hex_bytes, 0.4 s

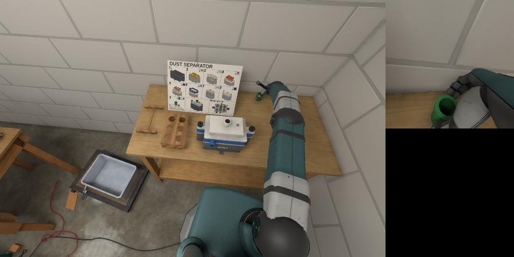R 451 784 750, -24 94 23, 70 0 72, 60, tips 15 10 124, 21 86 126, 4 84 125. Base. Head 21 58. Camera 826, 0 85 53, 100 0 0

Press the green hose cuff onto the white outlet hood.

7F67FE81580080080080280186A8007FF79A8008097A5800800800800800800
